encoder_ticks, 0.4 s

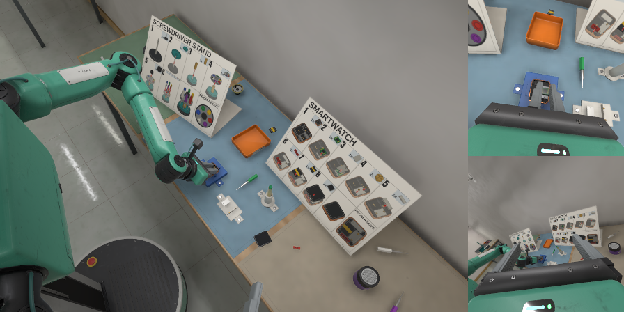R joints 25 41 33 120 -81 89 4, 493 -386 484, 62 76 -21, 67 -65 -37, 110. L joints 61 33 -98 116 -164 91 105, 541 123 50, 65 17 -74, 25 -97 0, 16. Torso joints 735. Base. Camera 389 -402 1021, 21 48 -85, 92 -40 1
2330,2509,2418,3417,1131,3057,2098,110,2738,2422,930,3363,180,3078,3247,16,735,0,0,2048

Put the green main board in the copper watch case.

2330,2509,2419,3417,1132,3057,2098,110,2747,2416,909,3353,181,3067,3264,13,735,0,0,2048
